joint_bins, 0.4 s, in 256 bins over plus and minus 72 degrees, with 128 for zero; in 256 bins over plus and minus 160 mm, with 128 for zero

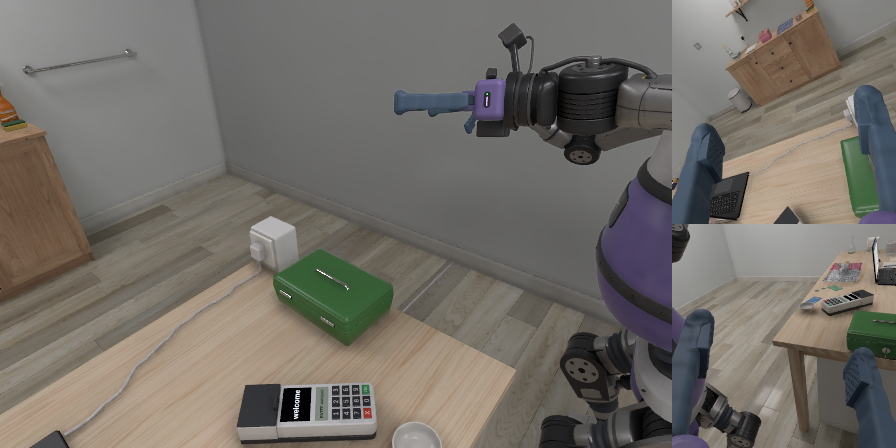R joints 47 24 -25 87 -58 87 -36, 485 -83 336, -31 95 -9, 89 25 -38, 100. L joints 39 130 -26 133 41 -20 -110, 449 438 512, 99 3 -15, -1 -96 -29, 100. Torso joints 201. Camera 200 1002 685, 50 -69 -52, -82 -56 -5

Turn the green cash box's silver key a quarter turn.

128 128 128 128 128 128 128 255 128 129 129 128 129 128 128 255 99
